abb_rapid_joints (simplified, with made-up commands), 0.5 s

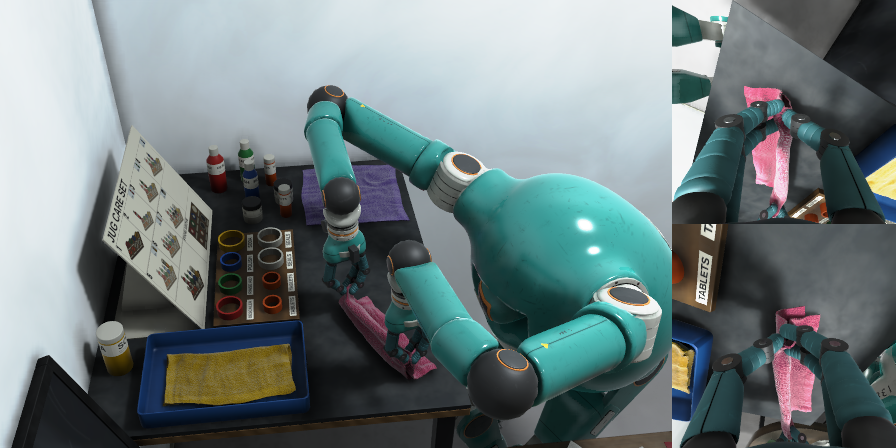R joints 134 90 -87 136 -71 84 69, 374 -219 70, -3 0 -100, -100 -7 3, 0, tips 0 -8 145, 12 4 146, -12 7 146. L joints 135 46 -79 120 -73 84 106, 362 -1 69, -3 -1 -100, 100 7 -3, 0, tips 0 5 146, 12 -8 147, -12 -9 146. Torso joints 305. Base. Camera 887 780 1110, -35 -71 -61, -89 46 -3
T_ROB_R: MoveAbsJ [134.1,90.5,-87.3,136.0,-70.9,84.1,68.7], v10, fine, tool0;
T_ROB_R: g_MoveTo 0.0;
T_ROB_R: Set_thumb [0.0,-8.4,144.9];
T_ROB_R: Set_index [11.5,3.6,146.4];
T_ROB_R: Set_middle [-11.5,6.9,145.6];
T_ROB_L: MoveAbsJ [134.7,46.5,-79.1,120.4,-72.8,83.8,106.4], v10, fine, tool0;
T_ROB_L: g_MoveTo 0.0;
T_ROB_L: Set_thumb [0.0,4.7,145.8];
T_ROB_L: Set_index [11.5,-7.8,147.1];
T_ROB_L: Set_middle [-11.5,-9.2,146.4];
Set_torso [305.0];
Set_base [0.0,0.0,0.0];

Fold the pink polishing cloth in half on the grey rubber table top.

T_ROB_R: MoveAbsJ [130.7,85.3,-92.9,128.6,-74.4,80.4,64.9], v150, fine, tool0;
T_ROB_R: Set_thumb [0.0,2.8,138.9];
T_ROB_R: Set_index [11.5,-4.5,142.5];
T_ROB_R: Set_middle [-11.5,-0.5,142.5];
T_ROB_L: MoveAbsJ [130.1,46.2,-82.9,114.7,-75.8,81.5,99.2], v150, fine, tool0;
T_ROB_L: Set_thumb [0.0,-8.9,138.9];
T_ROB_L: Set_index [11.5,3.8,142.0];
T_ROB_L: Set_middle [-11.5,-0.2,142.5];
Set_torso [303.9];
